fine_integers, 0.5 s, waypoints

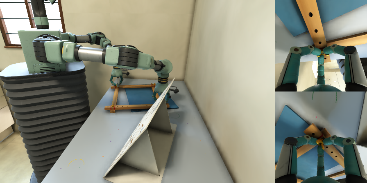R 611 -314 39, 0 0 -100, -100 -1 0, 14, tips 0 -18 131, 13 7 133, -11 5 131. L 459 110 29, -1 1 -100, -10 -99 -1, 10, tips 0 15 131, 8 -5 130, -12 -8 132. Base. Camera 131 -1026 500, 38 83 -41, 91 -40 1
61150,-31427,3923,22331,-22065,-24,1372,0,-1781,13102,1290,744,13286,-1092,468,13096,45902,11019,2859,-31244,1637,186,973,0,1524,13084,764,-473,13005,-1223,-753,13182,0,0,0

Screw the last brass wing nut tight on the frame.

61333,-31364,3935,4141,-31111,-72,0,0,-1385,12901,322,195,12638,-442,275,12655,45880,11083,2824,-31249,1581,187,13,0,815,12668,-113,-846,12528,-119,645,11882,-7,0,4
